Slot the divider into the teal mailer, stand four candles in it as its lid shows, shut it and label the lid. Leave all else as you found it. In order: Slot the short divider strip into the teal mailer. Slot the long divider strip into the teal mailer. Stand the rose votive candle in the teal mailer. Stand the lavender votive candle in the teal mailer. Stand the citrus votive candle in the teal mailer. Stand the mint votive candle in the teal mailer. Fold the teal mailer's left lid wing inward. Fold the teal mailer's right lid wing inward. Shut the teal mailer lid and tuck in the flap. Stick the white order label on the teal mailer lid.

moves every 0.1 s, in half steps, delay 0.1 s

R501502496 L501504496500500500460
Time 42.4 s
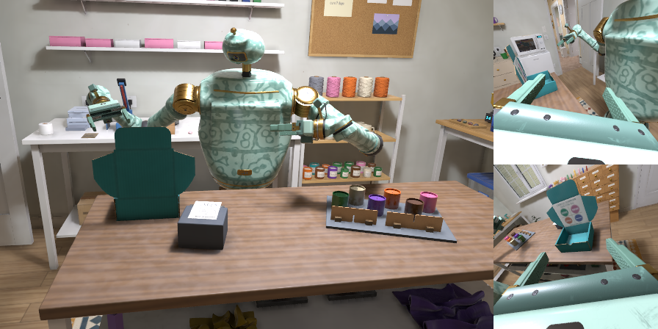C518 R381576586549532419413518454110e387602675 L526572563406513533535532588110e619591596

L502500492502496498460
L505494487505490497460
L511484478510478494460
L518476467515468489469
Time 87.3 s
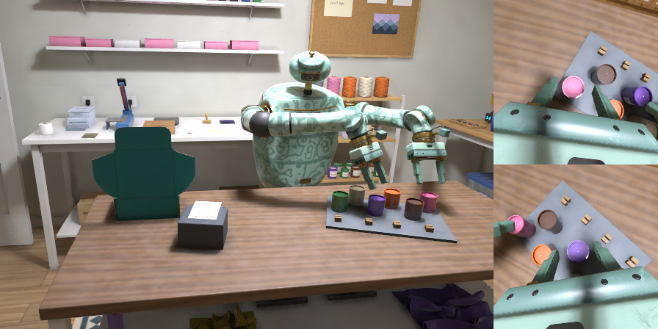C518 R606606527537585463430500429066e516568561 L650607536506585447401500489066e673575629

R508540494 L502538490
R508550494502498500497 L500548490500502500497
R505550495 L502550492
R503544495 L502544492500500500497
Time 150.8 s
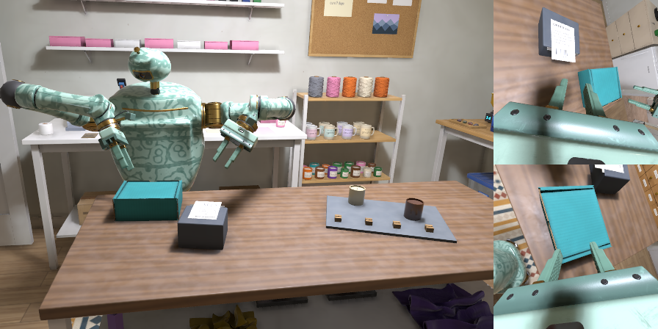C518 R406599538546581464496461408037e310548565 L483591524444570456417453529032e537563614

R440460413532548487478 L542504442510510556500
R439466415530548486500 L538502447509508549500
R441474417530548486500 L530502458506506538500
R445484424527544488500 L519502469503502525500
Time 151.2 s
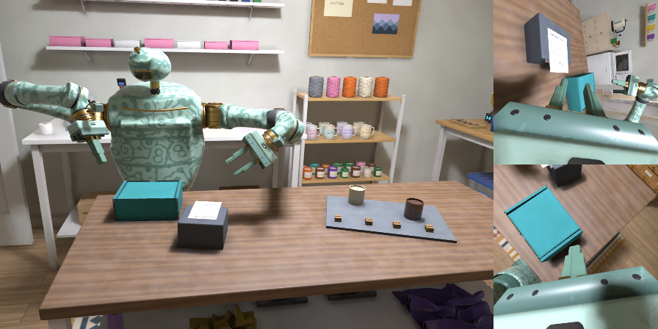C518 R392590520542584467460485410000e305549568 L490591513418546465444422529032e532572603

R458492441522534493500 L512502482501500513500
R474496459513524495500 L508502490501500504500
R489500477507512497500
hold
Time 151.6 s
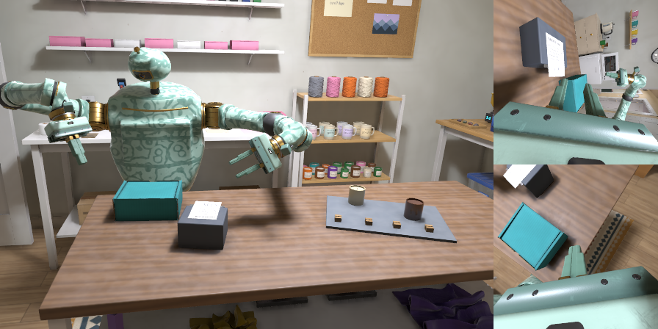C518 R384587509541586470439501420000e305550567 L492591511414538466452417529032e528575598

hold
R500502498
hold
hold
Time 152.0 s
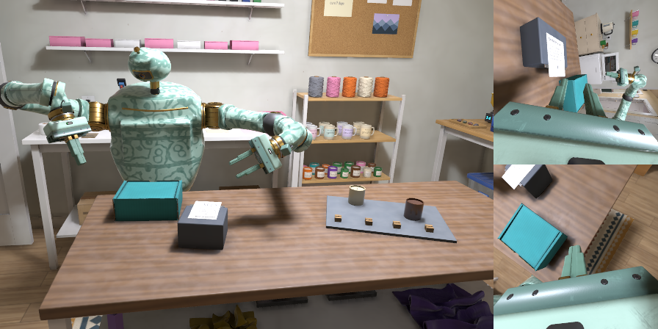C518 R384587509540587470439501420000e306550567 L492591511414539466452417529032e528575598

hold
L504504493
hold
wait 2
L501506494507498504500
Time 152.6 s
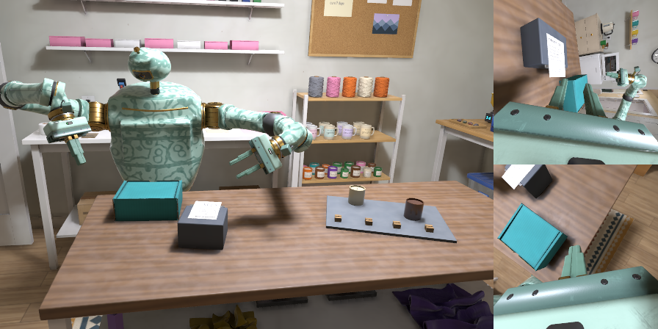C518 R384588509540587470439501420000e306550567 L492591510414539466451418529032e528575598

L501510494514494509500
L499516494525488518500
L498518491533482526500
L498520491539480529500
